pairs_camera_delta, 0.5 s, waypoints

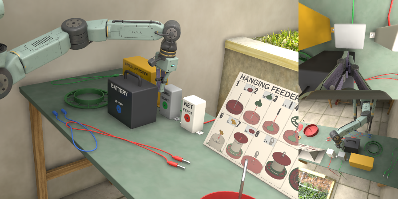R 48 -47 1469, -15 86 48, 59 47 -65, 0. Base. Camera 1465, 5 -91 -40

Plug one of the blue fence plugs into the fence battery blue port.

position x=-2 y=+46 z=+20 rotation rx=-0.1 ry=+0.0 rz=-0.1 grip=+1
